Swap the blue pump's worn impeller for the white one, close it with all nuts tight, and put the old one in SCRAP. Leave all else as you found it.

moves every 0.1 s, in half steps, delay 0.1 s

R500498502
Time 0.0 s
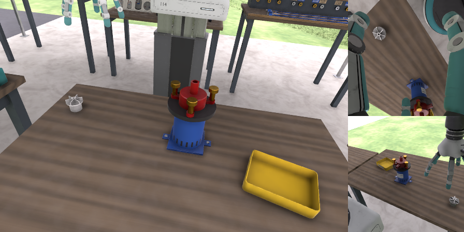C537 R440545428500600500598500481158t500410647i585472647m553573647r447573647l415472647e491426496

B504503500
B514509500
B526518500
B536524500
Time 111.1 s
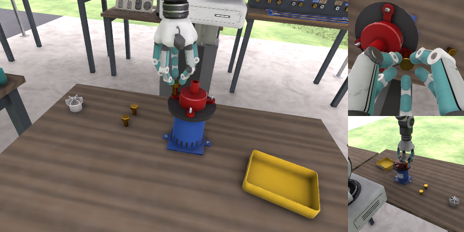C537 R506568380508600496452508588032t500476646i522493646m514520647r486519647l477492646e513432453

R498508502506576496500
R498516502504544498500
R498516502502520500500
R500510504
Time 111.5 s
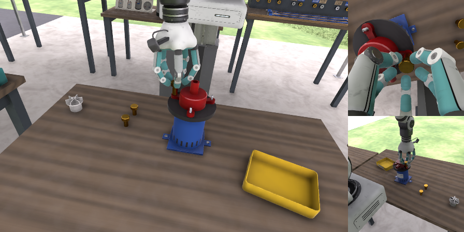C537 R506571380508600496489505599032t500476646i522493646m514520647r486519647l477492646e513433451

R500504504
hold
hold
R498498502498498500500t500501500i499500500m499498500r501499500l501500500
R498498502498496500500t500504500i496501500m497496500r503496500l504502500
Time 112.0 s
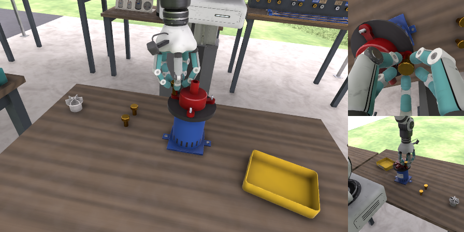C537 R506572380508600496490505599032t500476646i522493646m514520647r486519647l477492646e513433450

R498498502500496500500i495501500m497495500
R498498502500494500500t500504500i495501500m497495500r503496500l504502500
R498498502498488500500t500499500i500500499m497495500r503495500l505501500
R498498502498476500500t500499500m500499500r502497500l501500500
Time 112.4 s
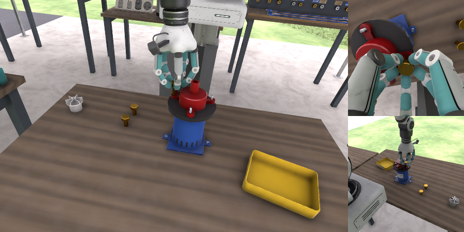C537 R506572380508600495485506599024t500480647i520494647m511516648r488516647l480494647e512433451

R500500502496444502500t500508497i489503495m494491494r507492495l510503495
R498500502492414504500t500514493i481506490m489484488r511486488l517506489
R498498500492400504500t500515492i478507488m487481486r513484487l519507488
R500498502492398504500t500516491i477507486m487480485r514482486l521507487
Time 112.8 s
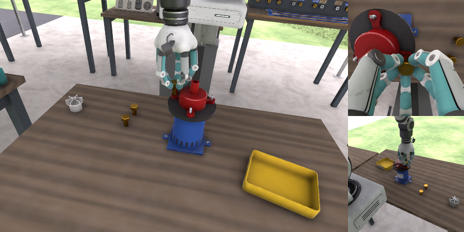C537 R506572381508600495441508580020t500480646i519494646m510515647r489513646l483494646e512434450

R500496502492398502500t500517490i475508484m486478483r515481484l522507485
R500496502492398502500t500518489i474508483m486476482r516480483l523507484
R500496502490398504500
R500496502490398504500l523507485
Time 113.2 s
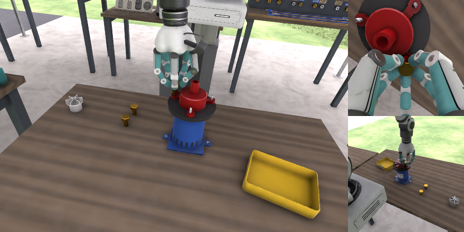C537 R506572380508600496402509516020t500481646i518495646m509515646r489513646l483495645e512434450

R500496502492398504500
R500496502492396504500
R500496502490394502500
R500496502490392502500
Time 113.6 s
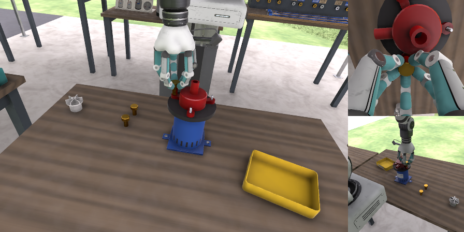C537 R506572380508600497413505451020t500481646i519495646m509516647r490513646l484495645e512434450

R500496502490392504500t500517490i473508482r515481484l522507486
R502496502490392504500
R502496502490394504500
R500496504490396502500
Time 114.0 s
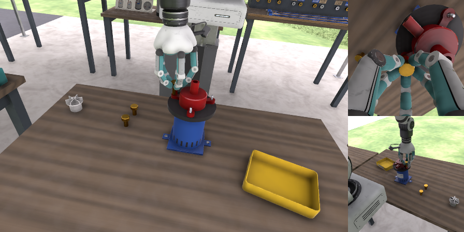C537 R506572380507600497476498403020t500482645i518495646m509516647r489514646l483495645e512434450

R500496504490396502500m486475481r516480484l522505487
R500496504490398502500
R500496504492398502500
R500496504492398504500i473508482m486474480r516479483
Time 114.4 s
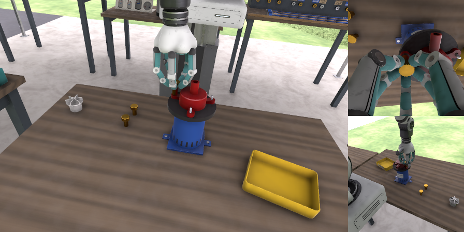C537 R506572380507600496551493415020t500482645i518496646m509516647r489514646l483496645e513434450

R500496504490398502500
R500496504490398502500
R500496504492398502500
R500496504492398502500
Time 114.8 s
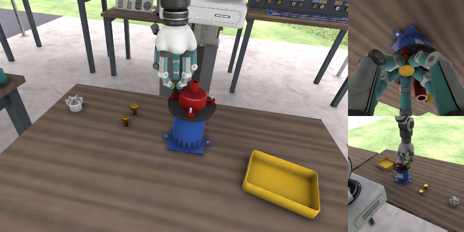C537 R506572380507600496599493484020t500482645i518496646m509516647r489514647l483495646e513433450

R500496504490398502500t500515492r518479482l522506486
R500496504490398502500
R500496504492398502500
R498496504492398502500
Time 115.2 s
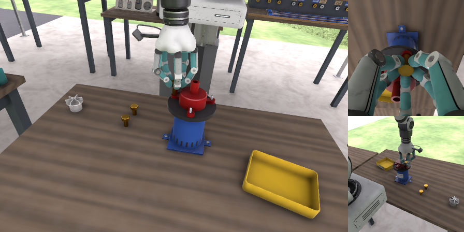C537 R506572380507600495582497558020t500482645i518496646m509516647r489514647l483495646e513433450

R498496504494428502500
R498496502498470500500t500516491i474508482m488474481r518480482l523507485
Rm489475482r518481483l522508486
Rt500511494i481506488m493480488r514487489l515506491
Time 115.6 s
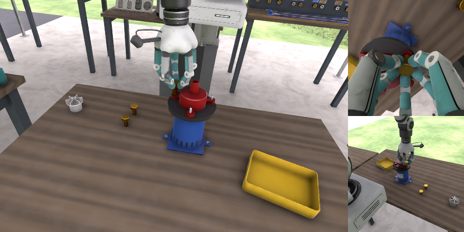C537 R506572380507600496551500586020t500482645i517496646m508516647r488514646l482495646e513433450

hold
hold
hold
hold
